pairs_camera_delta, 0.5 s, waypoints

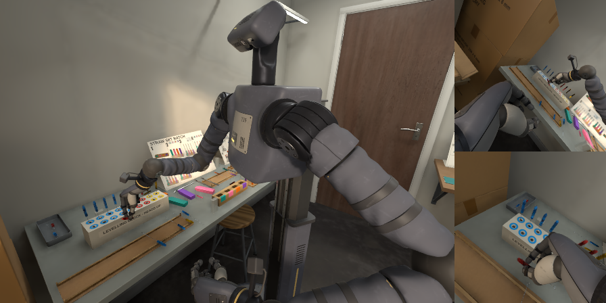R -379 246 800, -6 100 5, -88 -8 47, 0, tips 15 37 124, 16 57 126, 7 43 71, -10 40 64, -21 39 57. L -55 292 546, -18 -8 98, 98 -10 18, 6, tips 15 -32 125, 15 -62 125, 7 -44 74, -10 -40 66, -21 -39 59. Base. Camera 603, 1 -95 -32

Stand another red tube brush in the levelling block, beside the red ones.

R: position x=+8 y=-79 z=+7 rotation rx=-31.7 ry=+4.3 rz=+14.0 thumb thumb_x=+1 thumb_y=+2 thumb_z=-1 index index_x=+0 index_y=-3 index_z=-1 middle middle_x=+0 middle_y=+0 middle_z=+0 ring ring_x=+0 ring_y=+0 ring_z=+0 little little_x=+0 little_y=+0 little_z=+1 | L: position x=+0 y=+0 z=+0 grip=+1 thumb thumb_x=+0 thumb_y=+0 thumb_z=+0 index index_x=+0 index_y=+0 index_z=+0 middle middle_x=+0 middle_y=+0 middle_z=-1 ring ring_x=+0 ring_y=+0 ring_z=+0 little little_x=+0 little_y=+0 little_z=+0 | base forward=+0 left=+0 turn_left=+0.0
